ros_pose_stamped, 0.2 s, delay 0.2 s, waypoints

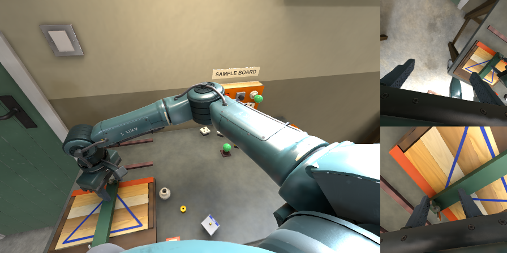R 436 60 59, 1 0 -100, -78 63 -1, 56. L 458 349 288, 0 0 -100, 0 -100 0, 110. Base. Head -28 39. Camera 104 -41 506, 68 -37 -63, -48 -88 0
right_pose: {position: {x: 0.4359, y: 0.0599, z: 0.0586}, orientation: {x: -0.432, y: 0.902, z: -0.002, w: 0.002}}
right_gripper: {position: 0.0561}
left_pose: {position: {x: 0.4578, y: 0.3485, z: 0.2884}, orientation: {x: -1.000, y: -0.001, z: 0.000, w: 0.000}}
left_gripper: {position: 0.1100}
base: {forward: 0.0000, left: 0.0000, turn_left: 0.000}
head: {pan: -0.497, tilt: 0.681}

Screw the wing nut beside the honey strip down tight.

right_pose: {position: {x: 0.4582, y: 0.0623, z: 0.0574}, orientation: {x: -0.373, y: 0.928, z: 0.000, w: 0.000}}
right_gripper: {position: 0.0545}
left_pose: {position: {x: 0.4580, y: 0.3487, z: 0.2883}, orientation: {x: -1.000, y: -0.001, z: 0.000, w: 0.000}}
base: {forward: 0.0001, left: -0.0001, turn_left: -0.001}
